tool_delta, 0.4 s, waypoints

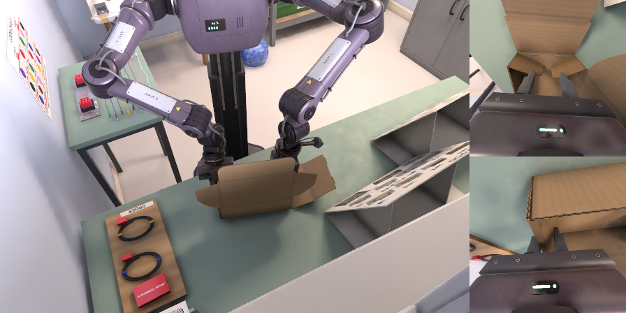R -98 871 550, 8 88 -47, 99 -3 11, 23. L 98 832 585, -11 99 -6, 11 -4 -99, 50. Base. Camera 1764, -5 78 63, 100 6 0

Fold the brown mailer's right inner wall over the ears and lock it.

R502493505503500499485 L504497511501501500501 B500500500
